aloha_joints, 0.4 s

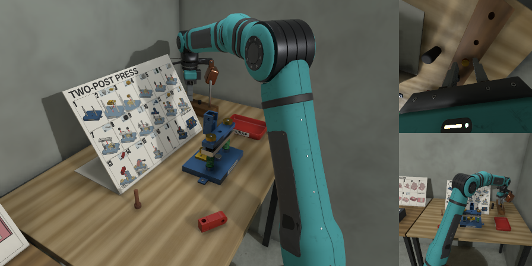R joints 54 24 81 0 75 106, 547 -670 63, 0 0 -100, 34 -94 0, 34. Camera 245 383 530, 20 -84 -51, -97 -24 1
[0.944, 0.415, 1.411, 0.005, 1.309, 1.845, 0.31]

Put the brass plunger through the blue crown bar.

[0.944, 0.418, 1.424, 0.005, 1.293, 1.846, 0.31]
